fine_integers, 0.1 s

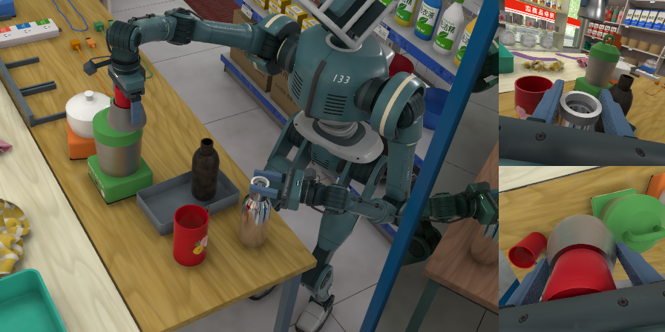R 581 -281 371, 0 0 -100, -33 -95 0, 88. L 432 35 225, 45 -89 0, -89 -45 0, 48. Base. Camera 1464 684 1384, -62 -41 -67, -62 78 10
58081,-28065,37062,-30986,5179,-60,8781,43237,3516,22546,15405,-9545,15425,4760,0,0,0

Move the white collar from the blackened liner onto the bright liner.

58066,-28064,37090,-30987,5179,-62,7406,43236,3517,22348,15402,-9547,15426,4501,-4,13,1
